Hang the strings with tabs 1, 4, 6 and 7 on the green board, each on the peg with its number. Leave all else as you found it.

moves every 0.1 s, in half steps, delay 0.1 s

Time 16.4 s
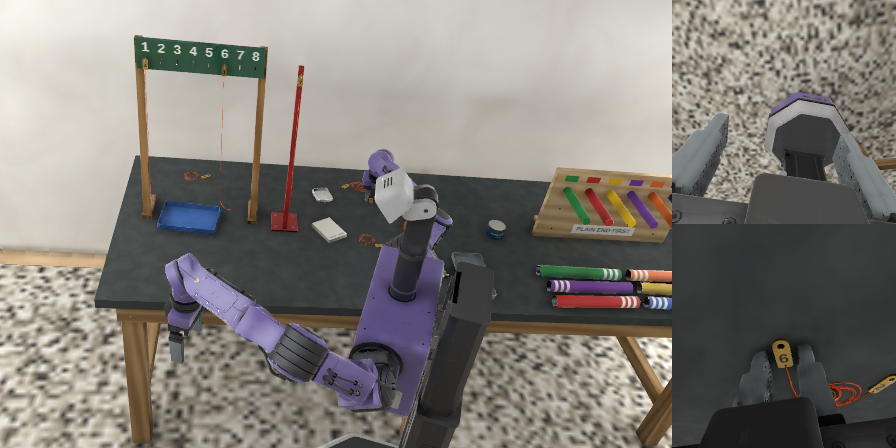C537 R580850759501595531400500502026e619805668 L451799518500600500524500597094e513734461

R500498496483500500500
R499498492475500501500
R498496490468500501500
R500500489466500500500
R500500489466500500500
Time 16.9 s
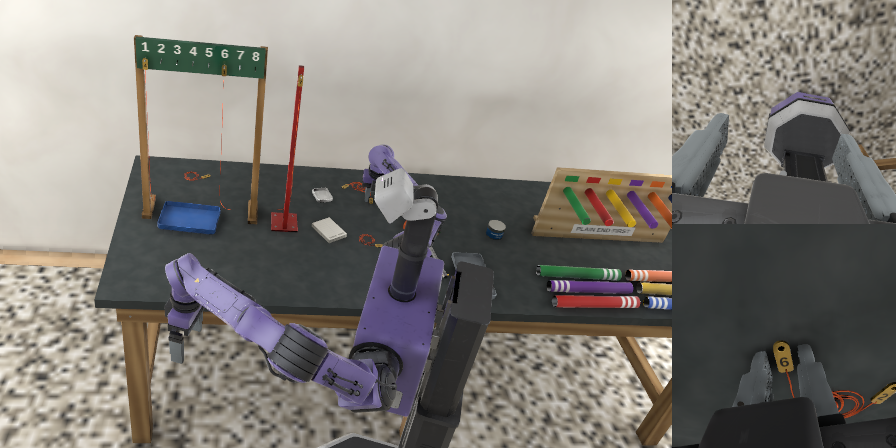C537 R579850758500599516400500503026e614802671 L451799518500600500524500597094e513734461

R499504492473500502500
R500508496484500502500
R501508497492500501500
R502506499
hold
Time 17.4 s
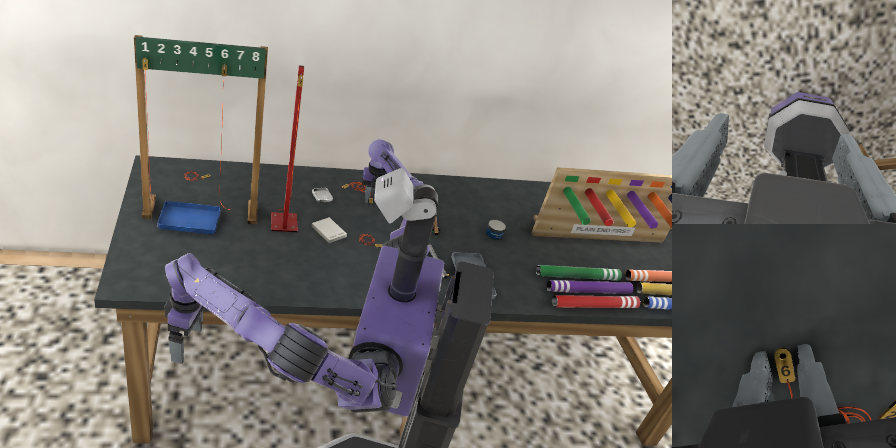C537 R580851756499600500400499502026e605795676 L451799518500600500524500597094e513734461

hold
hold
R500502500500500500495
hold
R500502500500500500495
R500502500
